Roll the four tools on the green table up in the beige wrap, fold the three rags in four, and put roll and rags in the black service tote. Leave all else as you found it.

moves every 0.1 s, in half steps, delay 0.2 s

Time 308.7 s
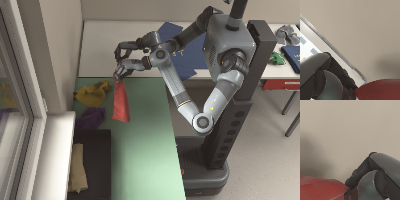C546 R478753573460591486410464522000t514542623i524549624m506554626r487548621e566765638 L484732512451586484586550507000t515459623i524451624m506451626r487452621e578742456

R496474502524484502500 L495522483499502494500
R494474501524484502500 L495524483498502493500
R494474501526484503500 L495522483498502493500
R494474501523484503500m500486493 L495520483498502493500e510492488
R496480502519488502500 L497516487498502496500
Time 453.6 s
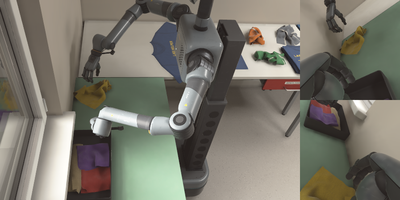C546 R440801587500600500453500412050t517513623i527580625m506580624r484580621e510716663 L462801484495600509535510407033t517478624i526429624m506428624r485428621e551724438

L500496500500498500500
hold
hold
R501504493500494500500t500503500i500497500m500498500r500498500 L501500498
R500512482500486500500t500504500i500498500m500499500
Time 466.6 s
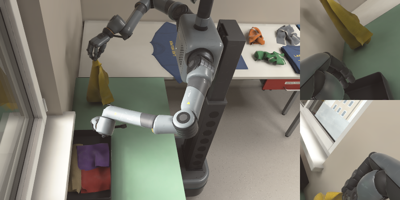C546 R447745565470591471436458435000t516537624i523547624m506549625r487547621e521714673 L465798483496600508542509409033t517478624i526429624m506428624r485428621e553719436

R498456499494528513500 L500500500
R498456499494528513500m500491495
R498456499494528513500
R498456499496528515500
R500456497496528515500
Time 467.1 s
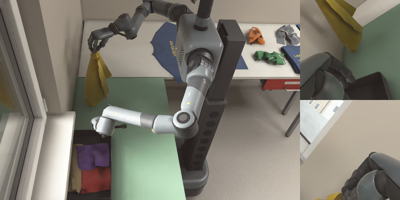C546 R446734565455585474428448454000t516537624i523547624m506549625r487547621e519721670 L465798483496600508542509409033t517478624i526429624m506428624r485428621e553719436

R500456497494528513500e467508465
R498456496494528513500e464502465
R497456497495528512500
R497458497495528512500
R500466497497522510500
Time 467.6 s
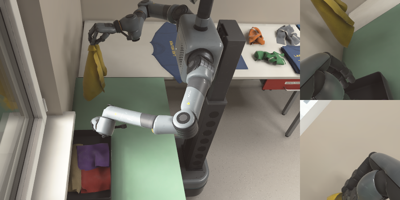C546 R445720564437576485427435479000t516537624i523547624m506549624r487547621e512725662 L465798483496600508541509409033t517478624i526429624m506428624r485428621e553720436

R501478498498514506500
hold
R499498502499502502500
hold
R500500500
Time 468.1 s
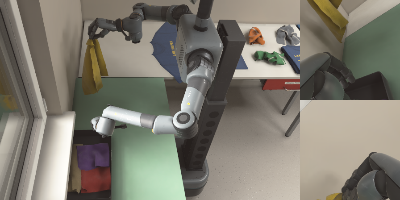C546 R444712564430571494429430494000t516538624i523547624m506548624r487547621e505725654 L465798483496600508542509409033t517478624i526429624m506428624r485428621e554720436

hold
hold
hold
hold
B498500500
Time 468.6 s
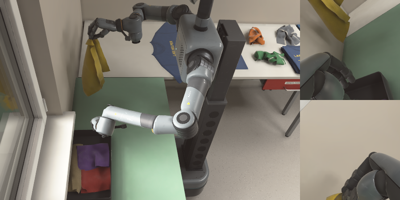C546 R444712564430571494429429494000t516538624i523547624m506548624r487547621e505725654 L465798483496600508542509409033t517478624i526429624m506428624r485428621e553720436

B488500500
B473500500
B458500500
B448500500
B444500500
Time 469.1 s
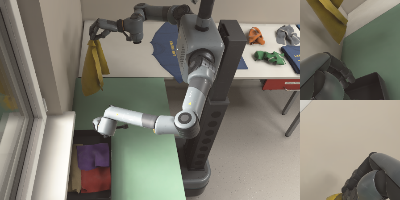C546 R447713564430571494429430494000t516538624i523547624m506548624r487547621e511725655 L468799483497600508542509409033t517478624i526429624m506428624r485428621e559720437

B444500500
B451500500
B462500500
B477500500
B492500500
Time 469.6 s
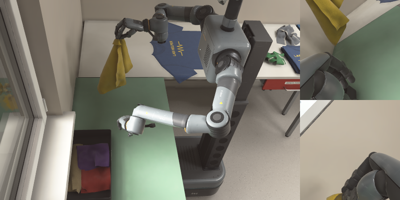C546 R479712567429570493430429494000t516538624i523547624m506548624r487547621e539725657 L500798486495600508541509409033t517478624i526429624m506428624r485428621e587720439

hold
hold
hold
hold
hold
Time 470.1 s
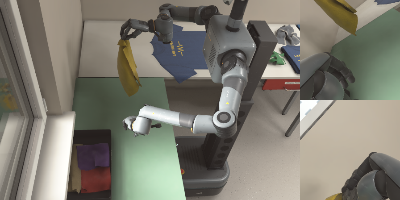C546 R483713567430571494429430494000t516538624i523547624m506548624r487547621e545725658 L504799486496600508542509409033t517478624i526429624m506428624r485428621e593720439

hold
hold
hold
R500500500
hold
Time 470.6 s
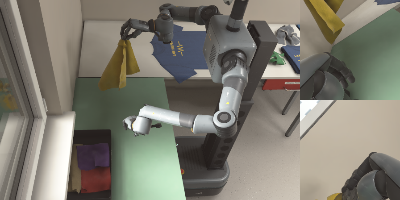C546 R484712567430571494429429494000t516538624i523547624m506548624r487547621e545725658 L504798486496600508542509409033t517478624i526429624m506428624r485428621e593720439

hold
hold
hold
hold
hold
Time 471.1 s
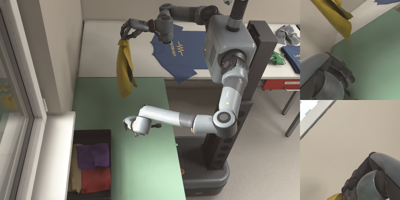C546 R484712567430571494429429494000t516538624i523547624m506548624r487547621e545725658 L504798486496600508542509409033t517478624i526429624m506428624r485428621e593720439

hold
hold
hold
hold
hold
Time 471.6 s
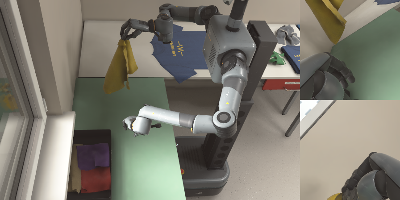C546 R484712567430571494429429494000t516538624i523547624m506548624r487547621e545725658 L504798486496600508542509409033t517478624i526429624m506428624r485428621e593720439

hold
hold
hold
hold
hold
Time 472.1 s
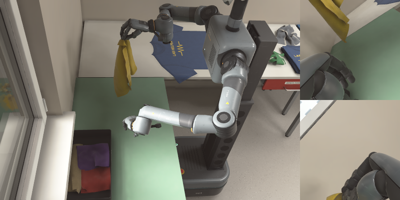C546 R484712567430571494429429494000t516538624i523547624m506548624r487547621e545725658 L504798486496600508542509409033t517478624i526429624m506428624r485428621e593720439

hold
hold
hold
hold
hold
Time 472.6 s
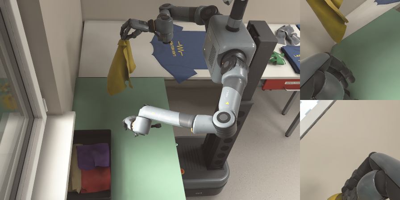C546 R484712567430571494429429494000t516538624i523547624m506548624r487547621e545725658 L504798486496600508542509409033t517478624i526429624m506428624r485428621e593720439

hold
hold
hold
hold
hold
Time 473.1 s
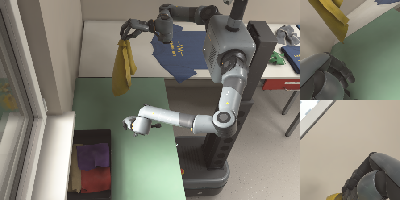C546 R484712567430571494429429494000t516538624i523547624m506548624r487547621e545725658 L504798486496600508542509409033t517478624i526429624m506428624r485428621e593720439

hold
hold
hold
hold
hold
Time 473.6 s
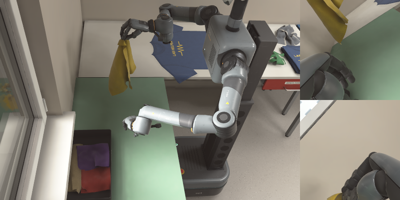C546 R484712567430571494429429494000t516538624i523547624m506548624r487547621e545725658 L504798486496600508542509409033t517478624i526429624m506428624r485428621e593720439

hold
hold
hold
hold
hold
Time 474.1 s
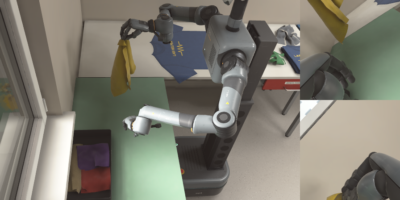C546 R484712567430571494429429494000t516538624i523547624m506548624r487547621e545725658 L504798486496600508542509409033t517478624i526429624m506428624r485428621e593720439

hold
hold
hold
hold
hold
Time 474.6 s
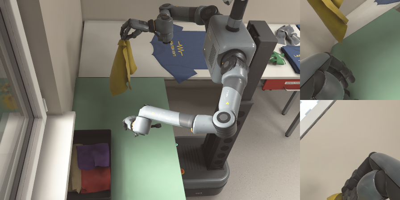C546 R484712567430571494429429494000t516538624i523547624m506548624r487547621e545725658 L504798486496600508542509409033t517478624i526429624m506428624r485428621e593720439

hold
hold
hold
hold
hold
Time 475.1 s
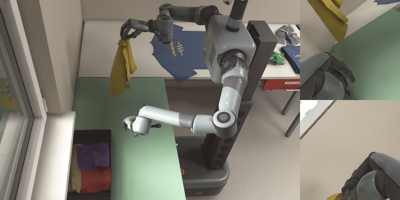C546 R484712567430571494429429494000t516538624i523547624m506548624r487547621e545725658 L504798486496600508542509409033t517478624i526429624m506428624r485428621e593720439

hold
hold
hold
hold
hold
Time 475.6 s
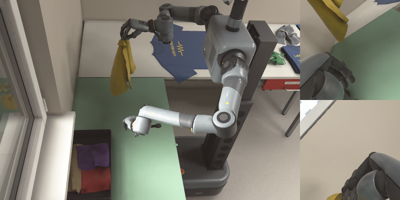C546 R484712567430571494429429494000t516538624i523547624m506548624r487547621e545725658 L504798486496600508542509409033t517478624i526429624m506428624r485428621e593720439

hold
hold
hold
hold
hold
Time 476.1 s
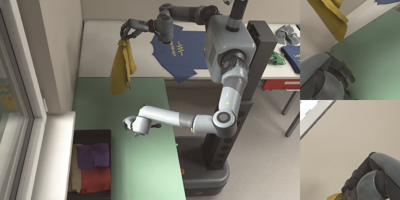C546 R484712567430571494429429494000t516538624i523547624m506548624r487547621e545725658 L504798486496600508542509409033t517478624i526429624m506428624r485428621e593720439

hold
hold
L499494507503494497500t500503500i500497500m500497500r500497500
L497490513506488492500
L495484519510482488500i500498500m500498500r500498500
L495480525513476485500
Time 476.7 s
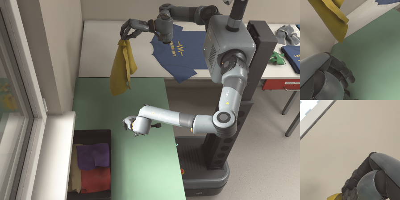C546 R484712567430571494429429494000t516538624i523547624m506548624r487547621e545725658 L504798487497600509543509410034t517478624i526428624m506428624r485428621e593719439

L496480527514474483500
L494480526514474483500
L494478526514476483500
L494478526514476483500
L496480527514474483500
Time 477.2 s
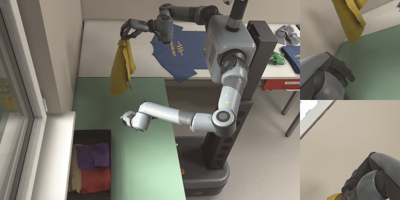C546 R484712567430571494429429494000t516538624i523547624m506548624r487547621e545725658 L503793493508598520563511423038t517481624i526426625m506426624r485426621e592718440

L495480525513474485500
L495480525513476485500
L496480527514476483500
L497480526514474483500
L496480527514474483500
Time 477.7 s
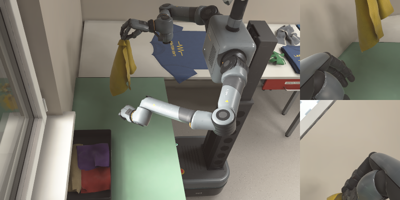C546 R484712567430571494429429494000t516538624i523547624m506548624r487547621e545725658 L502787501516592535580508441038t517481624i526426625m506426624r485426621e591716439

L496482530517476488500e498488499
L496484536522476492500
L494486539523476493500
R500500500 L494488539522476495500
L496488540522476495500
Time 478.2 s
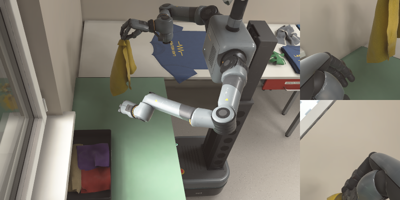C546 R484712567430571494429429494000t516538624i523547624m506548624r487547621e545725658 L501782508518584551592504460038t517481624i526426625m506426624r485426621e591714439

L496488540524476496500
L495488537521478496500
L495490535521480496500
L497490539522480495500
L499488546525478495500
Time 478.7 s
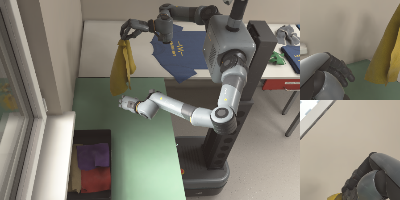C546 R484712567430571494429429494000t516538624i523547624m506548624r487547621e545725658 L499778521507569572599506485038t517481624i526426625m506426624r485426621e590714439

L499486543524476496500
L496488536524474496500
L494490529519478495500
L496494520514484496500
L498496512508492499500
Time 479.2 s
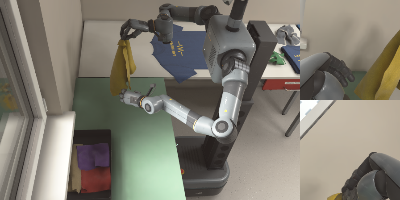C546 R484712567430571494429430494000t516538624i523547624m506548624r487547621e545725658 L497775532496554584600503503038t517481624i526426625m506426624r485426621e599738444

hold
hold
L500500500
hold
hold
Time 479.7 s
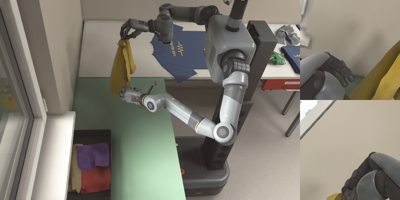C546 R484712567430571494429429494000t516538624i523547624m506548624r487547621e545725658 L496773535488547588599500513038t517481624i526426625m506426624r485426621e603747449

hold
L500500500
hold
hold
L499502504
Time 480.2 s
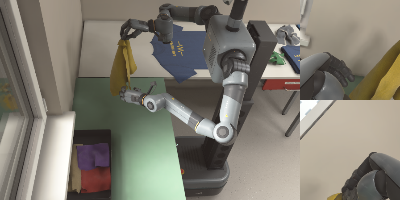C546 R484712567430571494429429494000t516538624i523547624m506548624r487547621e545725658 L496773535488547588599500513038t517481624i526426625m506426624r485426621e602747449

L497508513
L497514523
L494518529
L495520532
L495520532
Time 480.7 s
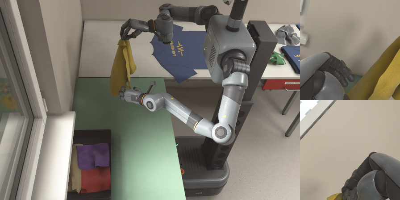C546 R484712567430571494429429494000t516538624i523547624m506548624r487547621e545725658 L496775538488547588599500513038t517481624i526426625m506426624r485426621e602750451

L495520535498500499500
L495520535
L496518527499502502500
L498512519
L497506510500500500500
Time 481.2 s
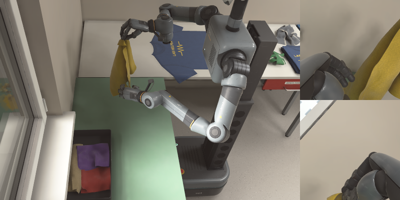C546 R484712567430571494429429494000t516538624i523547624m506548624r487547621e545725658 L494780547489547588599500513038t517481624i526426625m506426624r485426621e599758459

hold
L502500501
hold
hold
L500500503
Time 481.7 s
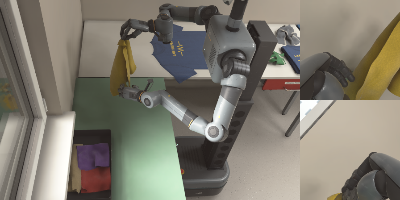C546 R484712567430571494429429494000t516538624i523547624m506548624r487547621e545725658 L494782550489547587599500512038t517481624i526426625m506426624r485426621e598760461

L501504506
L501506508
L500508513
L500510516
L500510516
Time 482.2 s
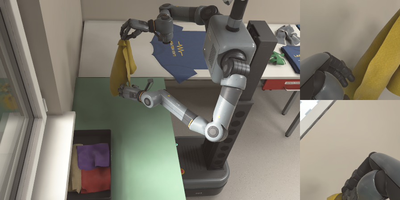C546 R484712567430571494429429494000t516538624i523547624m506548624r487547621e545725658 L494783551489547588599500512038t517481624i526426625m506426624r485426621e598761462

L500510516
L500510516
L500510516
L500510516
L500508513
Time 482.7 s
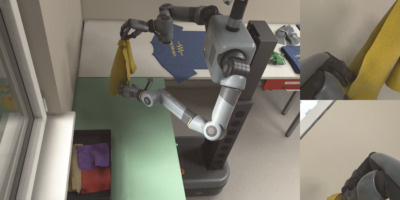C546 R484712567430571494429429494000t516538624i523547624m506548624r487547621e545725658 L494786556489547587599500512038t517481624i526426625m506426624r485426621e598764466

L501504508
L501502506
hold
hold
hold
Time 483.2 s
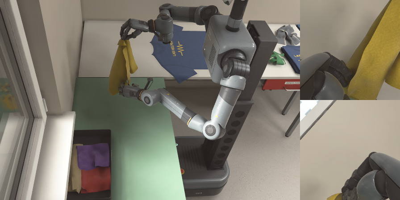C546 R484712567430571494429429494000t516538624i523547624m506548624r487547621e545725658 L494788558489547587599500512038t517481624i526426625m506426624r485426621e598766469

hold
hold
hold
hold
hold
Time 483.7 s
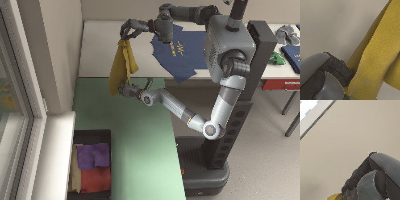C546 R484712567430571494429429494000t516538624i523547624m506548624r487547621e545725658 L494787558489547587599500512038t517481624i526426625m506426624r485426621e598766469

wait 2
Lt500494500i500504500m500505500r500505500
hold
Li500504500m500505500r500505500
Lt500495500i500504500m500505500r500505500
Li500504500m500505500r500505500
Lt500496500i500504500m500505500r500505500
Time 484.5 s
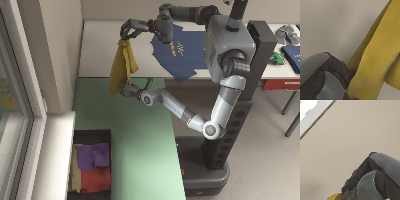C546 R484712567430571494429429494000t516538624i523547624m506548624r487547621e545725658 L494787558489547587599500512030t517476624i526429625m506430624r485430621e598766469

Lt500496500i500504500m500505500r500505500
Lt500496500i500504500m500505500r500505500
Lt500496500i500505500m500505500r500505500
Lt500496500i500505500m500505500r500505500
Lt500495500i500505500m500505500r500505500
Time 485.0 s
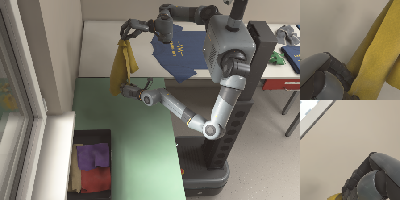C546 R484712567430571494429429494000t516538624i523547624m506548624r487547621e545725658 L494787558489547587599500512016t517470624i525436625m506438625r486438621e598766469

Lt500495500i500505500m500505500r500505500
Lt500495500i500505500m500505500r500505500
Lt500495500i500505500m500505500r500505500
Lt499495500i500505500m500505500r500505500
Lt499495500i499505500m500505500r500505500
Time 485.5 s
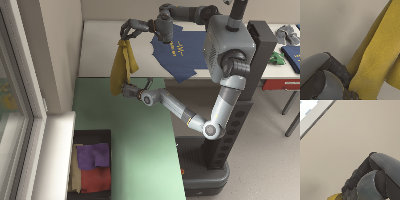C546 R484712567430571494429429494000t516538624i523547624m506548624r487547621e545725658 L494787558489547587599500512002t517463624i524443625m506446625r487445621e598766469

Lt500494499i499506499m500505499r500504500
Lt500493499m500502499
Lt502484494i499509496m500506497
Lt503472488i499516493m500509495
Lt505465483i498521491m500512494
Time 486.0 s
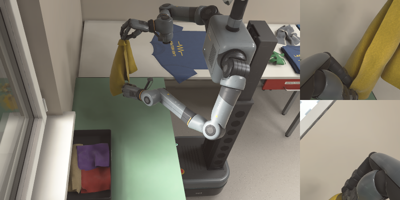C546 R484712567430571494429429494000t516538624i523547624m506548624r487547621e545725658 L494787558489547587599500512000t516462625i524447626m506450626r487452621e598766469

hold
hold
hold
hold
hold
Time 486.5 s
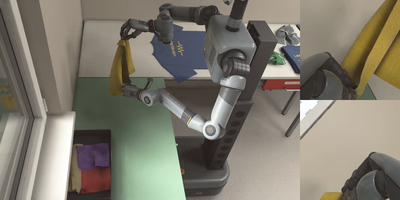C546 R484712567430571494429429494000t516538624i523547624m506548624r487547621e545725658 L494787558489547588599500512000t515458624i524449625m506451625r487452621e598766469

hold
hold
hold
hold
hold
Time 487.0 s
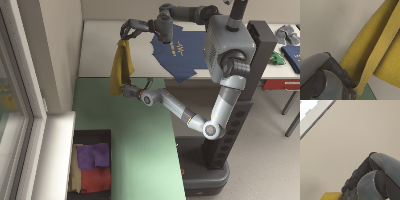C546 R484712567430571494429429494000t516538624i523547624m506548624r487547621e545725658 L494787558489547588599500512000t514458624i524450625m506450626r487452621e598766469

hold
hold
hold
hold
hold
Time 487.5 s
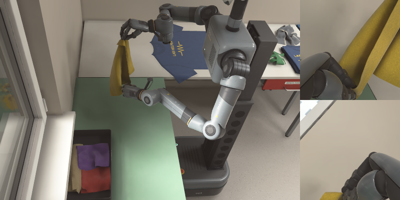C546 R484712567430571494429429494000t516538624i523547624m506548624r487547621e545725658 L494787558489547588599500512000t514458624i524450625m506450626r487452621e598766469

hold
hold
hold
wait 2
R499502504498500499500 L499496489494500501500
R496504507495500496500 L498490477489498501500
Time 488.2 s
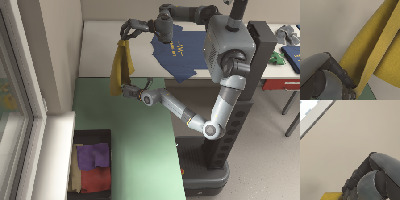C546 R484712567430571494429429494000t516538624i523547624m506548624r487547621e545725658 L494787558489547588599500512000t514458624i524450625m506450626r487452621e598766469

R495508512495500493500 L497484469482496500500
R495510516494500492500 L496482461476494501500
R493510518494500492500 L496480458475494503500
R493512518494500492500 L496480458475494503500
R493512518494500492500 L494480457475494503500e492476472
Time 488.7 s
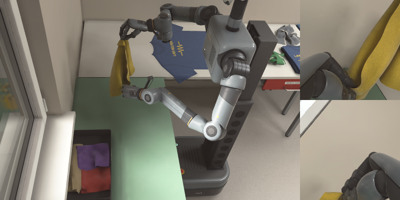C546 R483714570433573491427432496000t516538624i523547624m506548624r487547621e547726660 L493785552487558580599502515000t514458624i524450625m506450626r487452621e598764466

R493512518494500492500 L496482458475494503500
R493516515494500492500 L494478464473496504500
R495520516494500492500 L493472471473496504500
R493520518495500493500 L493470474473496504500
R493520518495500493500e518500520 L492470475473498504500
